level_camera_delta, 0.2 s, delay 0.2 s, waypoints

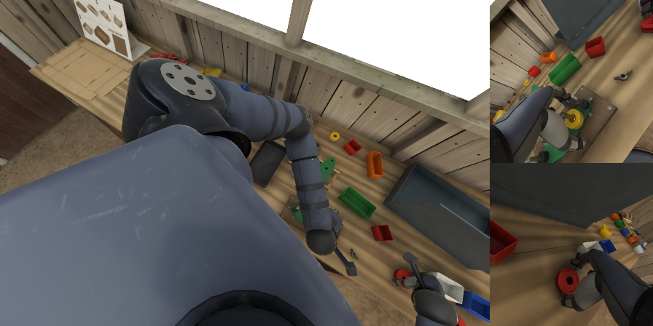R 542 723 -110, -1 100 0, 99 1 13, 49, tips 15 15 124, 24 79 125, 6 79 125, -10 40 63, -21 39 57. L 282 702 61, -2 100 0, -79 -2 -61, 73, tips 14 -3 124, 24 -90 125, 6 -91 125, -10 -40 63, -22 -39 58. Base. Head 62 66. Camera 1588, 0 91 41, 100 0 0

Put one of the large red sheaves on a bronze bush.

R500494500501500499486t501515498i499492499m500492498r500500495l500501497 L500472500501500498501t500500500i500500500m500500500r500499503l500500502 B500500500 E499499
